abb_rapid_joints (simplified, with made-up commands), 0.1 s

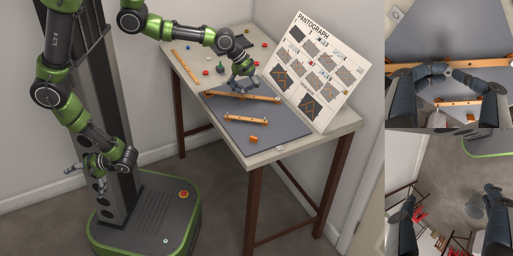R joints -14 -29 63 11 -105 14, -82 -238 718, -52 -11 -85, 85 -6 -52, 126, tips 0 -75 146, 12 74 147, -12 74 147. L joints 11 -20 101 16 -41 156, 392 260 846, 3 0 -100, 100 -8 3, 8, tips 0 14 129, 12 -11 131, -12 -12 130. Torso joints 779. Base. Camera 608 -1019 1869, -23 69 -69, 96 29 -4
T_ROB_R: MoveAbsJ [-14.0,-28.6,62.9,11.0,-105.4,14.1], v10, fine, tool0;
T_ROB_R: g_MoveTo 126.1;
T_ROB_R: Set_thumb [0.0,-74.8,145.6];
T_ROB_R: Set_index [11.5,73.6,146.7];
T_ROB_R: Set_middle [-11.5,73.6,146.7];
T_ROB_L: MoveAbsJ [11.1,-20.2,101.4,15.9,-41.4,156.0], v10, fine, tool0;
T_ROB_L: g_MoveTo 8.3;
T_ROB_L: Set_thumb [0.0,13.6,129.0];
T_ROB_L: Set_index [11.5,-11.2,130.5];
T_ROB_L: Set_middle [-11.5,-12.3,130.1];
Set_torso [779.0];
Set_base [0.0,0.0,0.0];

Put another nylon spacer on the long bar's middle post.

T_ROB_L: MoveAbsJ [11.0,-19.9,99.7,16.3,-40.1,155.4], v80, fine, tool0;
T_ROB_L: g_MoveTo 5.9;
T_ROB_L: Set_thumb [0.0,12.5,128.5];
T_ROB_L: Set_index [11.5,-9.9,129.8];
T_ROB_L: Set_middle [-11.5,-11.6,129.8];
Set_base [0.0,0.1,0.0];
